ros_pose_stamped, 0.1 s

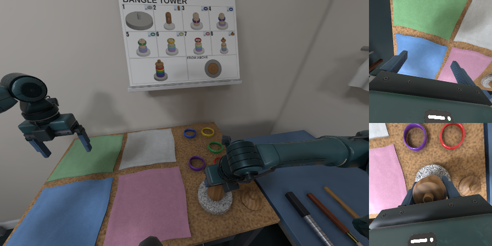R 355 -178 885, 35 1 -94, 0 -100 -1, 58. L 502 284 981, 0 0 -100, 0 -100 0, 110. Base. Head -12 35. Camera 116 -18 1308, 80 -17 -57, -21 -98 0
right_pose: {position: {x: 0.3545, y: -0.1782, z: 0.8848}, orientation: {x: -0.984, y: -0.001, z: -0.176, w: 0.003}}
right_gripper: {position: 0.0575}
left_pose: {position: {x: 0.5020, y: 0.2843, z: 0.9808}, orientation: {x: 1.000, y: 0.000, z: 0.000, w: 0.000}}
left_gripper: {position: 0.1100}
base: {forward: 0.0000, left: 0.0000, turn_left: 0.000}
head: {pan: -0.208, tilt: 0.609}

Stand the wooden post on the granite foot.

right_pose: {position: {x: 0.3536, y: -0.1779, z: 0.8868}, orientation: {x: -0.985, y: -0.001, z: -0.174, w: 0.002}}
right_gripper: {position: 0.0476}
left_pose: {position: {x: 0.5017, y: 0.2843, z: 0.9810}, orientation: {x: 1.000, y: 0.000, z: 0.000, w: 0.000}}
base: {forward: -0.0002, left: 0.0000, turn_left: 0.000}
head: {pan: -0.208, tilt: 0.611}
